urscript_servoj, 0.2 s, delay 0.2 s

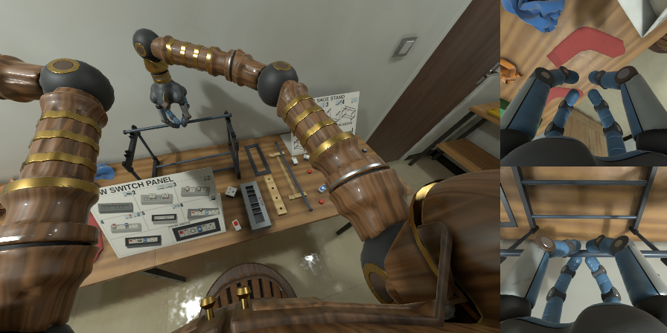R joints -1 96 -86 59 93 -96 12, 770 146 1081, 0 -1 -100, 67 74 -1, 18, tips 0 -20 178, 19 0 177, -1 18 177, -18 0 178. L joints -4 100 79 100 -102 -99 -8, 512 662 1148, 0 0 -100, 0 -100 0, 30, tips 0 25 179, 25 0 179, 0 -25 179, -25 0 179. Torso joints 297. Base. Head -13 51. Camera 112 -14 1535, 60 -14 -78, -23 -97 0
servoj([-0.0237, 1.6724, -1.5082, 1.0232, 1.6160, -1.6814, 0.2172]) # right
rq_move(231) # right
set_thumb([0.000, -0.020, 0.178]) # right
set_index([0.019, 0.000, 0.177]) # right
set_middle([-0.001, 0.018, 0.177]) # right
set_ring([-0.018, 0.000, 0.178]) # right
servoj([-0.0693, 1.7517, 1.3793, 1.7445, -1.7805, -1.7236, -0.1380]) # left
rq_move(216) # left
set_thumb([0.000, 0.025, 0.179]) # left
set_index([0.025, 0.000, 0.179]) # left
set_middle([0.000, -0.025, 0.179]) # left
set_ring([-0.025, 0.000, 0.179]) # left
set_torso([0.297])
set_base([0.000, 0.000, 0.0000])
set_head([-0.2274, 0.8976])

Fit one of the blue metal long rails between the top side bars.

servoj([-0.0205, 1.6675, -1.5209, 1.0283, 1.6185, -1.6690, 0.2183]) # right
rq_move(251) # right
set_thumb([0.000, -0.012, 0.174]) # right
set_index([0.011, 0.006, 0.173]) # right
set_middle([0.006, 0.010, 0.174]) # right
set_ring([-0.010, -0.006, 0.174]) # right
servoj([-0.0690, 1.7537, 1.3773, 1.7432, -1.7827, -1.7254, -0.1377]) # left
set_thumb([0.000, 0.025, 0.178]) # left
set_torso([0.295])
set_head([-0.2290, 0.8977])
